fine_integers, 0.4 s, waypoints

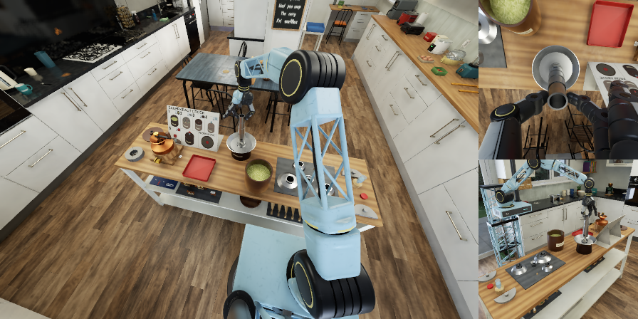R 797 391 359, 0 4 -100, 0 100 4, 29, tips 0 -29 175, 30 103 173, 0 23 177, -30 98 176. Base. Camera 12 221 994, 58 14 -80, 23 -97 0
79671,39091,35932,61,31395,671,2874,0,-2865,17525,3034,10298,17343,0,2339,17746,-3034,9760,17553,0,0,0

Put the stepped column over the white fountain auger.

79643,39122,31766,62,31376,691,1388,0,-827,16763,3034,10813,16990,0,-712,16393,-3034,9723,17572,14,0,-1
